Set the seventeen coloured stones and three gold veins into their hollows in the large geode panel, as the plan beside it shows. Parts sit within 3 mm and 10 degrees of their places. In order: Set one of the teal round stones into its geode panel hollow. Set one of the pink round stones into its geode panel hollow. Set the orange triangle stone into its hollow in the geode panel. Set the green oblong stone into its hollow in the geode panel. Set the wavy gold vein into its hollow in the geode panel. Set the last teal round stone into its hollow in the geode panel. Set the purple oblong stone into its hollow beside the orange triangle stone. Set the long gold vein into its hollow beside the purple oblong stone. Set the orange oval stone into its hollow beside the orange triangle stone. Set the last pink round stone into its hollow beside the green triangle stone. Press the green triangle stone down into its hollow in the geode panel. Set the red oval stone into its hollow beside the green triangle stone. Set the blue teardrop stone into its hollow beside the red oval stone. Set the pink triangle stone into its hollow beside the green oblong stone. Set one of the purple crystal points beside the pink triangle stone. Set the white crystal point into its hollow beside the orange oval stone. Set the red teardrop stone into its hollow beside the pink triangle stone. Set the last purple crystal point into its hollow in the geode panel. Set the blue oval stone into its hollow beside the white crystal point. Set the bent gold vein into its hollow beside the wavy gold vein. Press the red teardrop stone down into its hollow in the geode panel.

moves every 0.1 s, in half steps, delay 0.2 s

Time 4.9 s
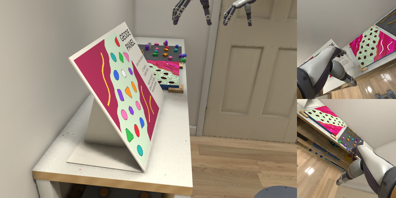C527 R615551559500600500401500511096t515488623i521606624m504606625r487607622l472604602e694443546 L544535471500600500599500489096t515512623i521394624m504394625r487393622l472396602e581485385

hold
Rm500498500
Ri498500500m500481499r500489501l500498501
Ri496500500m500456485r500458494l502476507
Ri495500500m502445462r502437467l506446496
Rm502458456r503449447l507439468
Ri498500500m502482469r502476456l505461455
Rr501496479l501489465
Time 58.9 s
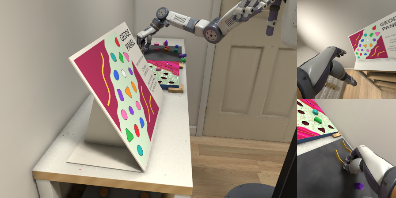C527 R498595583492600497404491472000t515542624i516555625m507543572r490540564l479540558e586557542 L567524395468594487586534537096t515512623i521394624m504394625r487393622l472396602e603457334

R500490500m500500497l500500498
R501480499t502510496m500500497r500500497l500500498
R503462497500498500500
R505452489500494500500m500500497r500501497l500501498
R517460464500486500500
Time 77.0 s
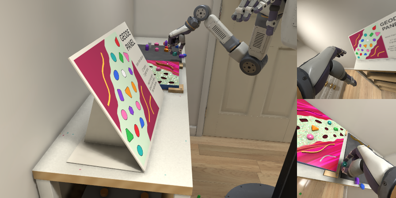C527 R538584542497600502404496529009t515529624i516562626m507545563r490542556l478541551e624585510 L567524395468594487586534537096t515512623i521394624m504394625r487393622l472396602e603457334

R479502351497486500500e492502500
R479502351499486499500e473508485
R479500351499486499500e458516466
R479498353499488501500e449510482
R482502373499488501500e450506489
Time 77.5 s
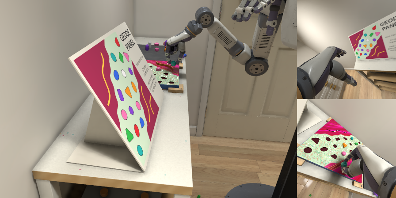C527 R533585505497600501402497518010t515529624i516562626m507545562r490543555l478542551e625585510 L567524395468594487586535537096t515512623i521394624m504394625r487393622l472396602e603457334

R486506399500490500500e459506483
R491516437499494499500t502511497
R496524469
R498524490
R500518497
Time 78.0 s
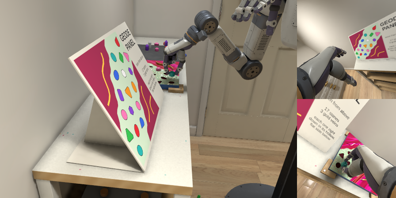C527 R529586476496600501400496509010t515529624i516562626m507545562r490543555l478542551e615587504 L567524395468594487586535537096t515512623i521394624m504394625r487393622l472396602e603457334

hold
hold
hold
hold
hold
R500502500500502500500
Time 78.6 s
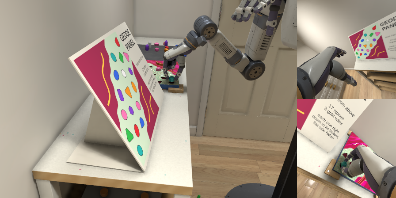C527 R529590475497600500400497509010t516529624i516562626m507545562r490543555l478542551e617587503 L567524395468594487586534537096t515512623i521394624m504394625r487393622l472396602e603457334

R499502501501506499500
R500506500500508497500e494500500
R500508500500508497500e495498509
R499510501501506499500e499498510
R499510501
hold
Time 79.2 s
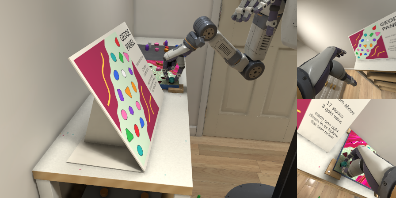C527 R529591475498600501401498513010t516529624i516562626m507545562r490543555l478542551e617587503 L567524395468594487586534537096t515512623i521394624m504394625r487393622l472396602e603457334

R501504499
hold
R500502500
hold
hold
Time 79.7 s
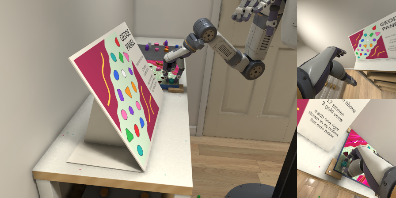C527 R529592475498600501401498515010t516529624i516562626m507545562r490543555l478542551e617587504 L567524395468594487586535537096t515512623i521394624m504394625r487393622l472396602e603457334

Rt500506499i500494499
Rt499500500i500499500
Rt500498500i500502500
R500498500t500496500i500504500
R500490500t500496500i500505500
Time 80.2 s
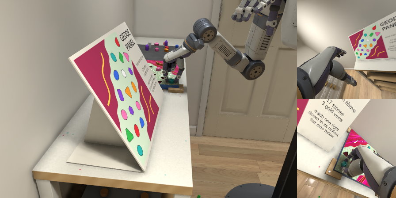C527 R529592475498600501401498515011t515528624i515563626m507545562r490543555l478542551e617587504 L567524395468594487586534537096t515512623i521394624m504394625r487393622l472396602e603457334

R500482500i500505500m500500501r500499501l500500501
R500466503t500499500m500499505r500498504l501498504
R503456511500496500500t500502500i500499499m500499506l500499503
R507462534500484500500m500500506r500498506l500499504
R513480562500470500500m499500506r500500504l500500502
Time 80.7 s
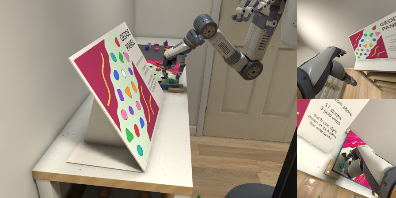C527 R529587476498600501401498514018t515524624i515569626m507545565r490542558l478541553e615587503 L567524395468594487586535537096t515512623i521394624m504394625r487393622l472396602e603457334

R522494596499454499500m500500502r500500503l501498504
R529498621499442499500m500500502r500500502
R532500635499436501500m500500502r500500502l501499503
R533500636499434501500r500500502e573434589
R532498635499434501500r500500502e550438572
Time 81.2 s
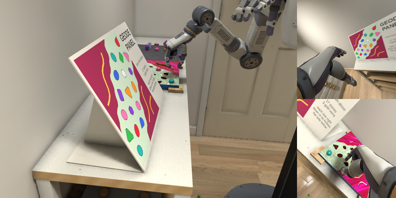C527 R534584496499600501402499479015t515526624i516567625m507544571r490541563l478539558e622580521 L567524395468594487586535537096t515512623i521394624m504394625r487393622l472396602e603457334

R530498636497432500500m500500502e526444563
R531498639497432500500
R532500641499432501500
R530500636499434501500
R530500636500432500500
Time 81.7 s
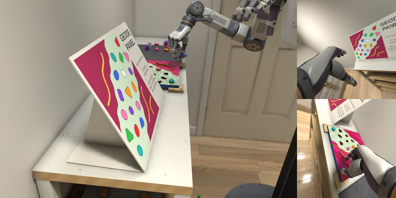C527 R541583531498600498429497430014t515526624i516567625m506544574r490541566l479539559e633565540 L567524395468594487586535537096t515512623i521394624m504394625r487393622l472396602e603457334

R530500634500434500500e456422566
R529500629500436500500e452414565
R524504605501448499500e455422551
R518512577501460499500e463434536
R511524544503476497500e477458522
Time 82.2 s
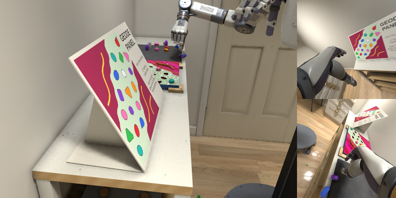C527 R549583564498600496476495403014t515526624i516567625m506544574r490541566l479539559e624548555 L567524395468594487586535537096t515512623i521394624m504394625r487393622l472396602e603457334

R506532520
R502528504501496499500
R500520500
hold
hold
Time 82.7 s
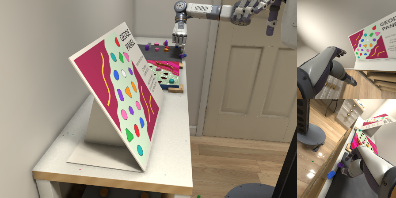C527 R551589572500600496491496400014t515526624i516567625m506544574r490541566l479539559e619540560 L567524395468594487586534537096t515512623i521394624m504394625r487393622l472396602e603457334

hold
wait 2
R501502501
R501506499500498500500
R501512499
R501518499500496500500
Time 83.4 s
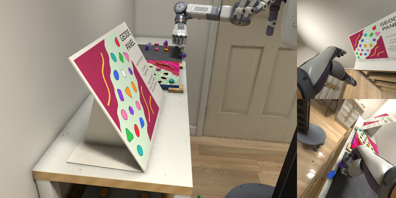C527 R551590572500600496491496400014t515526624i516567625m506544574r490541566l479539559e618540559 L567524395468594487586535537096t515512623i521394624m504394625r487393622l472396602e603457334

R500522500
R500522500
R500516500
R500508500t500505500i500497500
R500504500
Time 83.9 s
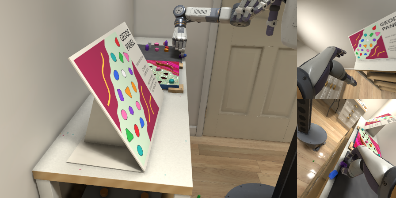C527 R551594572500600496493496400014t515526624i516567625m506544574r490541566l479539559e618541559 L567524395468594487586534537096t515512623i521394624m504394625r487393622l472396602e603457334

Ri500497500
Rt500504500i500497500
Rt500504500i500497500
Ri500497500
Rt499504500i500496500
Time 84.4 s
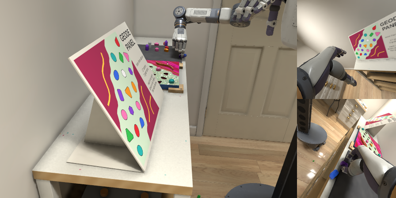C527 R551595572500600496493496400008t516531624i516564625m506544574r490541566l479539559e618541559 L567524395468594487586534537096t515512623i521394624m504394625r487393622l472396602e603457334

Rt500501500i500499500
Rt500505498i500496498m500500499r500500499
Rt501510496i501492497m500500497r500500497l501500497
R500498500t501511496i502490497
R500490500m500500497r500500497
R500480500m500500497r500500497l501501497
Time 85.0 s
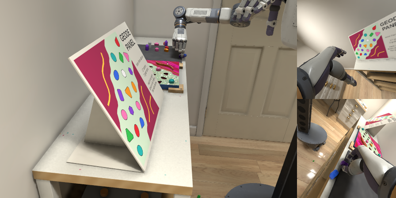C527 R551595572500600496493496400003t515535624i515562625m506544573r490541565l479539559e618541559 L567524395468594487586534537096t515512623i521394624m504394625r487393622l472396602e603457334

R497460497i501490497m500500497
R493448490500502500500m500500497r500500497
R479454469500506500500m500500497r500501497l500500498
R462472447500512500500e501502499
R440488418500518500500m500500497r500501497l500500498e494510494
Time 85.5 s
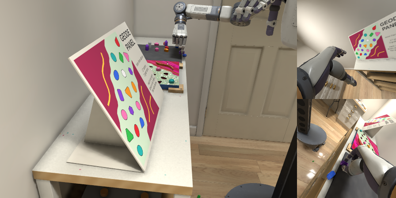C527 R550588571500600496493496400003t516535624i516561625m507544568r490541560l479540554e618540559 L567524395468594487586535537096t515512623i521394624m504394625r487393622l472396602e603457334

R427498397500524500500e484516493
R416500382500526500500m500500497r500501498l500501499
R416500379500526500500
R413498379499526501500
R415500381499528501500m500501499r499501499l500501499
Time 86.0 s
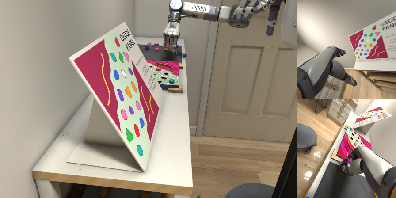C527 R538585553500600497479497402003t516535624i516561625m507544565r490542557l479540552e616542558 L567524395468594487586535537096t515512623i521394624m504394625r487393622l472396602e603457334

R413500379499528501500e445496497
R413500379499526501500e436486497
R415500381500526503500e425482495
R416500382500526503500e421480491
R428502399500524503500e426482488
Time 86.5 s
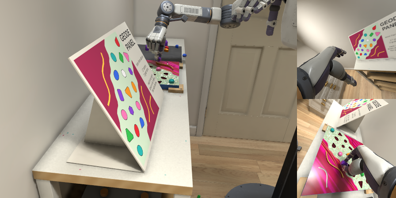C527 R515585520500600497456498410003t516535624i516561625m507545563r489543556l478542550e602542557 L567524395468594487586535537096t515512623i521394624m504394625r487393622l472396602e603457334

R443504421497518503500
R463514451497512503500
R481524476
R494526492
R499518499
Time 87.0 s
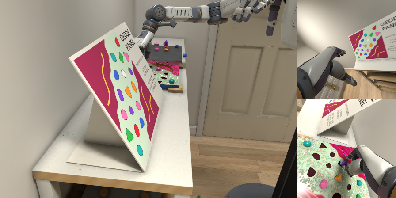C527 R499586498499600497441497419003t516535624i516561625m507545563r489543556l478542550e586539554 L567524395468594487586534537096t515512623i521394624m504394625r487393622l472396602e603457334

R500510500
hold
hold
hold
hold
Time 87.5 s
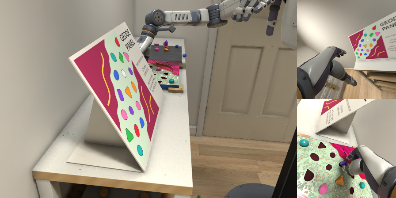C527 R498590497498600497441496420003t516535624i516561625m507545563r489543556l478542550e586542552 L567524395468594487586535537096t515512623i521394624m504394625r487393622l472396602e603457334

R500500500501502501500
R501500501504502504500
R501504501504502504500
R503508500504502504500
R503510500
R501510501
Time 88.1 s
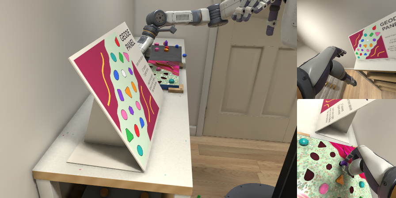C527 R498590497496600499440497420003t516535624i516561625m507545563r489543556l478542550e586541553 L567524395468594487586534537096t515512623i521394624m504394625r487393622l472396602e603457334

R500506500
R500504500
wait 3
Rt501504499i501495499
Rt500499500i500499500
Rt500498500i500502500
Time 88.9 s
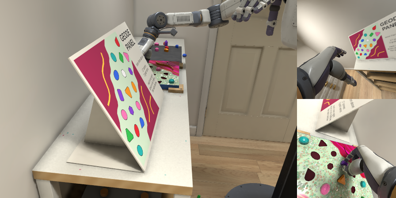C527 R499592497495600500439497421003t516535624i516561625m507545563r489543556l478542550e587542553 L567524395468594487586534537096t515512623i521394624m504394625r487393622l472396602e603457334

R500498500t500496500i500504500
R500492500i500503500
R500482500t500497500m500500501r500500501l500500501
R499466504t500497500m500499505r500498504l500499503
R496454513500504500500t500502500i500496500m499498512r501497510l501497509
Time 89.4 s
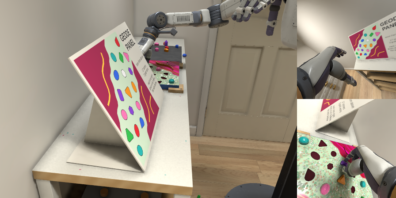C527 R499591497495600500439497421009t516531624i516565625m507545563r489543556l478542550e587542553 L567524395468594487586534537096t515512623i521394624m504394625r487393622l472396602e603457334

R491462538499512501500
R485480568499524501500t499500500i500499500
R477494602497534500500t500504499i500495498m500501500r500501501l500500501
R469498625497542500500t500501500i500499500m500501500r500500501
R465500638497546500500t500502500i500497500r499500500
